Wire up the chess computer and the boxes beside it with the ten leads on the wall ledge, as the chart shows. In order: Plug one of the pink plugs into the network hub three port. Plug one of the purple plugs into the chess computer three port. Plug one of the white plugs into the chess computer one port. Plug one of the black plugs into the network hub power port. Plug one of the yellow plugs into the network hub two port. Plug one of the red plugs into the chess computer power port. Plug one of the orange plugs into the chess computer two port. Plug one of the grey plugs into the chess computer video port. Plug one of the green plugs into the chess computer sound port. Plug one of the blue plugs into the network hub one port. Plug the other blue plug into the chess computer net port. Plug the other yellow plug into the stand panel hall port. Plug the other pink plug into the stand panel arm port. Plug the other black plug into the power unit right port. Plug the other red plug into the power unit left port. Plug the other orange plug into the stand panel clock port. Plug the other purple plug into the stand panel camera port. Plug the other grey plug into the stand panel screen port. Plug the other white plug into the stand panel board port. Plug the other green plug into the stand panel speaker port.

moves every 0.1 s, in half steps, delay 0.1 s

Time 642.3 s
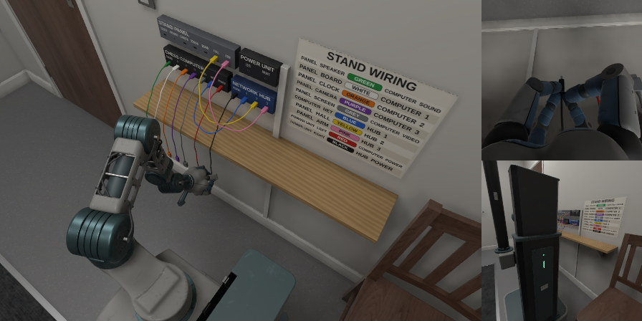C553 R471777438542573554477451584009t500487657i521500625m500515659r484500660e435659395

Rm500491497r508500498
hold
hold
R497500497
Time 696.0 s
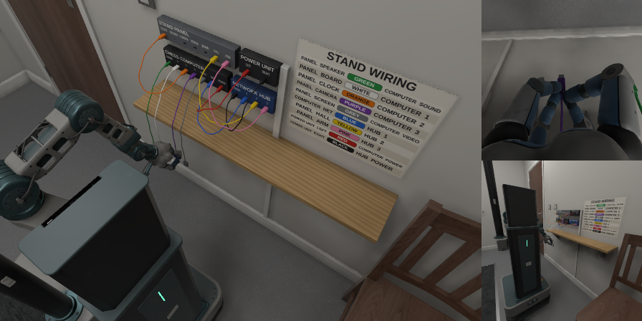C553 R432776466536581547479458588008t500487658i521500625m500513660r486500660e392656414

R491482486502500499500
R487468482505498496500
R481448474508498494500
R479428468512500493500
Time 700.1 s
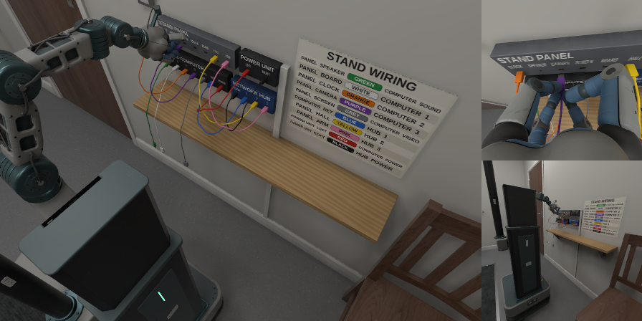C553 R445663497541563566525561425007t500487658i521500625m500513660r486500660e375614398

R506500510503500503500
R506500508
R505500506
R504500507
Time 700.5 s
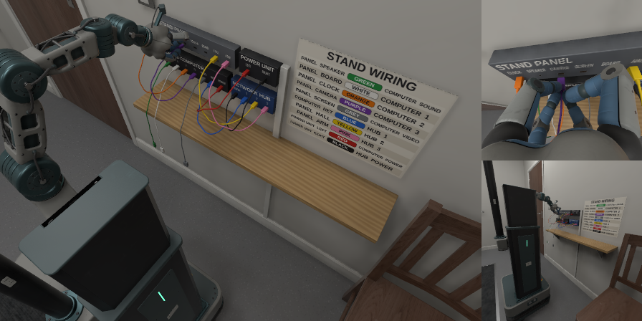C553 R447663500539564566523563426007t500487658i521500625m500513660r486500660e378615400

R502500506
R504500505
hold
hold
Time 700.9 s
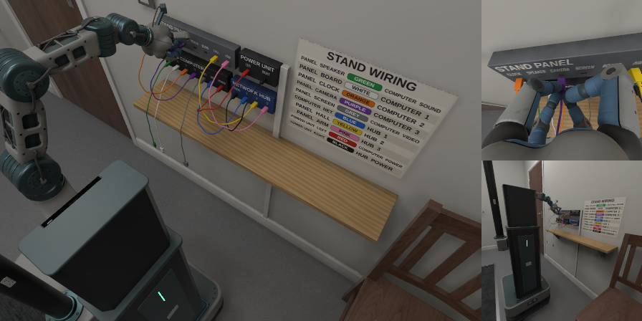C553 R448663500539564566523563426008t500487658i521500625m500513660r486500660e378615401

R503498503
hold
hold
hold
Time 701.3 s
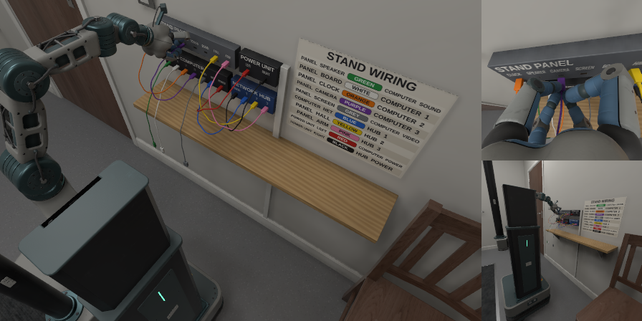C553 R448663500539564566523563426008t500487658i521500625m500513660r486500660e378615401

R504500505
R505500506
R508500509
R510500512
R513500513
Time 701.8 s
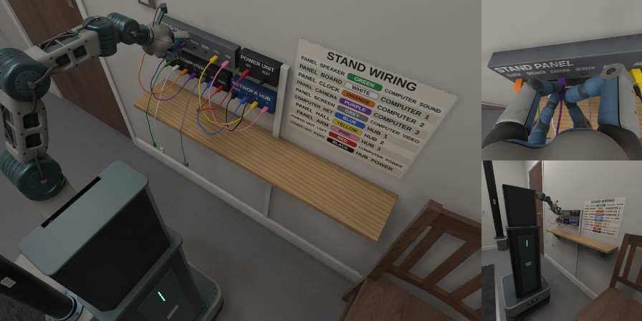C553 R448663501539564566523563426008t500487658i521500625m500513660r486500660e379616402

R514500514
R514500517
R513502515
R513498515
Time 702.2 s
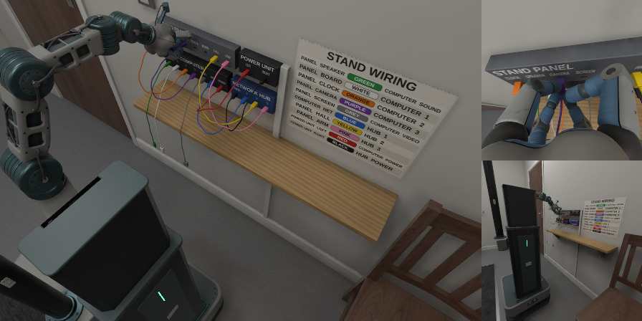C553 R449663502539565566523563425008t500487658i521500625m500513660r485500660e380616403

hold
R513498515
hold
R508498509
R501498502
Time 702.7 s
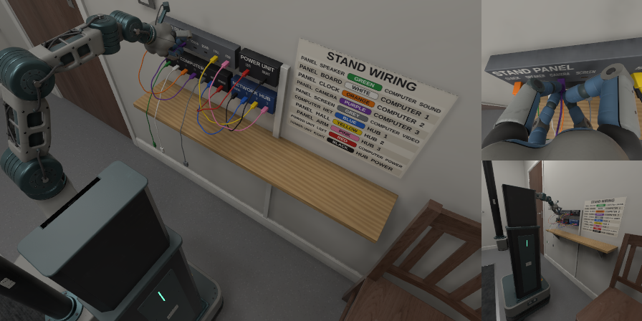C553 R449663502538565566523562425008t500487658i521500625m500514660r485500660e381616403

R499498498
R497498497
R499500496
R499500496
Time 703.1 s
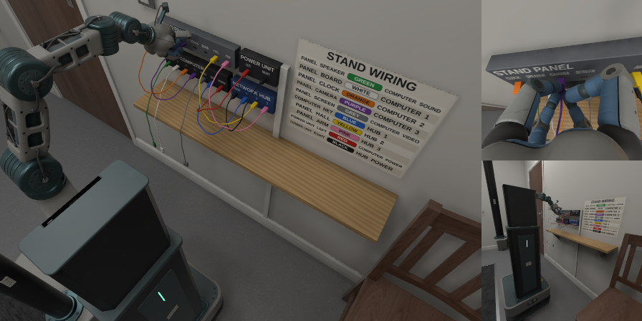C553 R449663502539564566523563426008t500487658i521500625m500513660r486500660e379616402

hold
R497498497
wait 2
Rm500506500r494500500
hold
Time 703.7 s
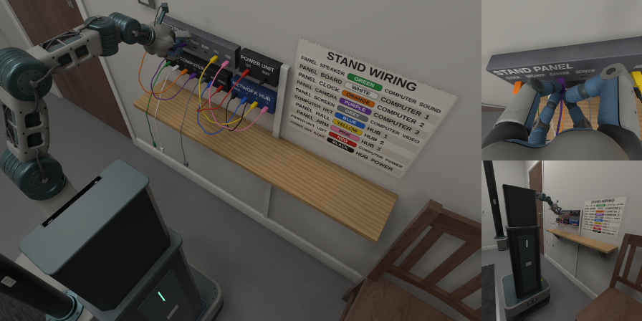C553 R449663502539564566523563426008t500487658i521500625m500513660r486500660e379616401

Rm500506500r494500500
R500500500m500506500r495500500
Rm500505499r497500499
Rr498500499
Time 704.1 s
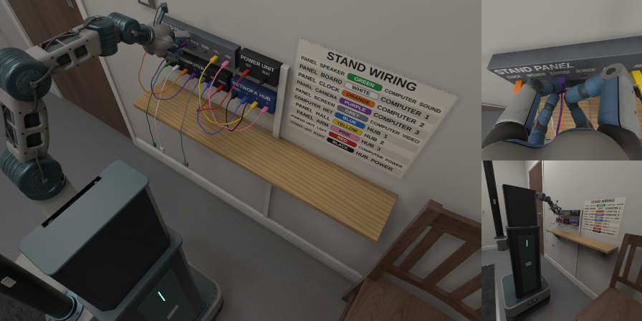C553 R448663502539564566523563426015t500487658i521500625m500521660r479500660e379615401

Rm500501498r499500498
Rr500500498
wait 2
R499496496
R494494490
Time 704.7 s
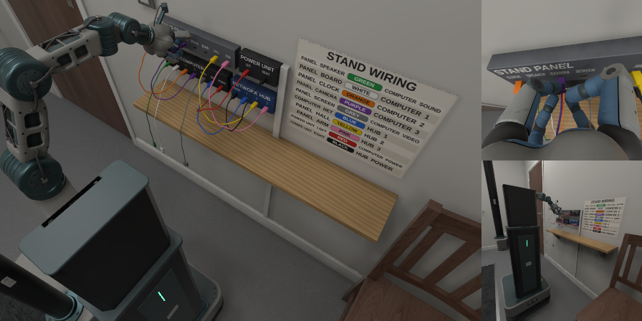C553 R448663502539564566523563426017t500487658i521500625m500522658r478500658e379615401

R485488479
R477484470499498498500
R470490455494492492500
R464500444487484482500
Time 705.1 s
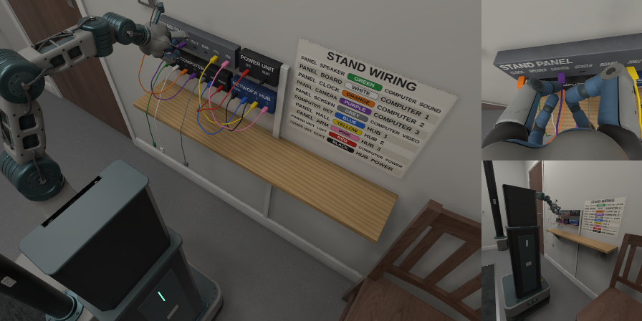C553 R445660496539564567525562426017t500487658i521500625m500522658r478500658e374613395

R459518435480474470500
R459538432472464461500
R465558433466454450500
R469574435460446442500
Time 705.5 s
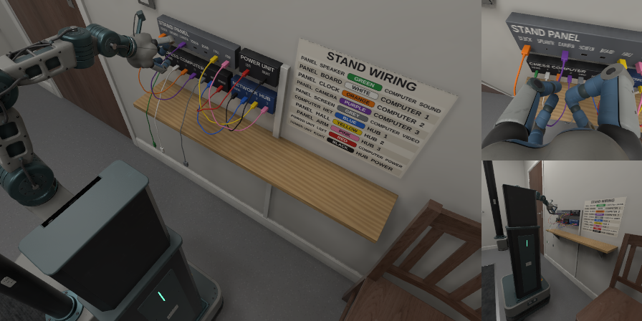C553 R436666483540564565554540426017t500487658i521500625m500522658r478500658e365611384

R469584435456440438500
R470588436455438436500e485502463
R474592438455438436500e496506470
R479598437455436436500
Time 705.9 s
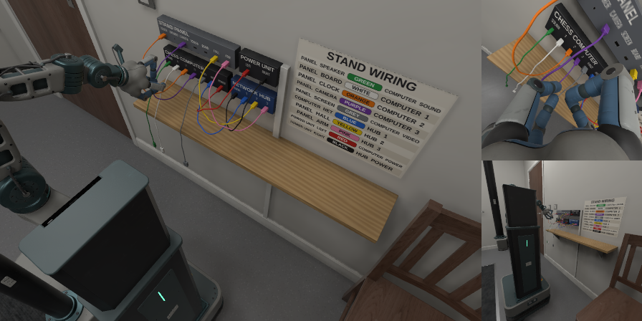C553 R430684469542566562588486455017t500487658i521500625m500522658r478500658e361611376

R485606445453434438500
R490610448453434438500
R496616451455434436500
R500618453456432438500
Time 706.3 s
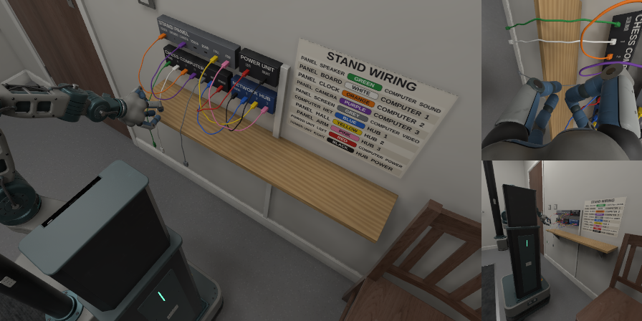C553 R427707457543567561578439511017t500487658i521500625m500522658r478500658e367614378

R504620455456432438500
R508618457458434441500e574550542
R509616464462440446500e577562542
R514612476466448453500e579574541
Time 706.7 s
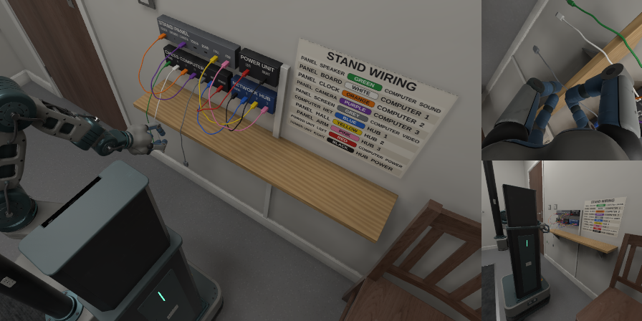C553 R428732447543567560528426561017t500487658i521500625m500522658r478500658e382625386

R513610487472458461500e573586541
R514608498479466468500e570594543
R514604507482472476500e559594537
R515596511486478480500
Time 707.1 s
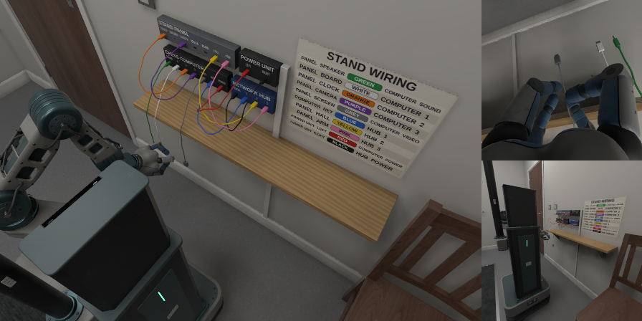C553 R430756445543567560488438577017t500487658i521500625m500522658r478500658e397645395

R512584511490484485500
R509566511491486489500
R508546509494490492500
R505528506496494495500
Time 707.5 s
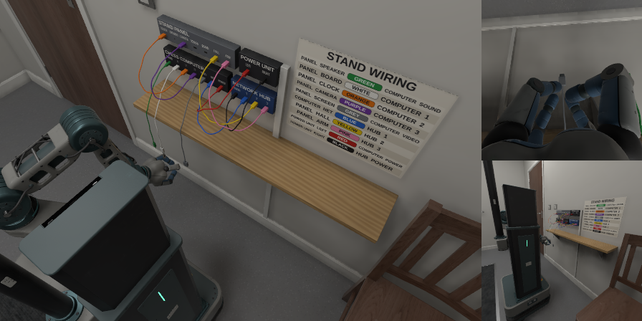C553 R433773447543567560472446580017t500487658i521500625m500522658r478500658e401659398

R501512502e511512507
Re505502503
hold
R500500500
